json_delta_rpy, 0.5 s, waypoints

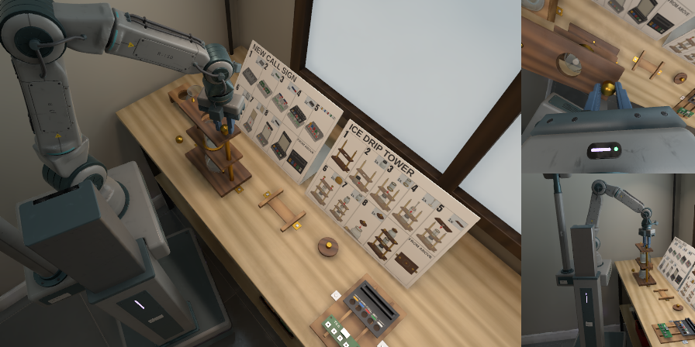R 58 -393 292, 0 -1 -100, -71 -71 1, 26. Base. Camera -584 -202 1095, 49 -23 -84, -43 -90 -1

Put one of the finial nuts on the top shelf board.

{"arm": {"position": {"x": 0.0, "y": 0.1, "z": -11.2}, "rotation": {"roll": -0.2, "pitch": -0.4, "yaw": 0.0}, "grip": 0.18}}
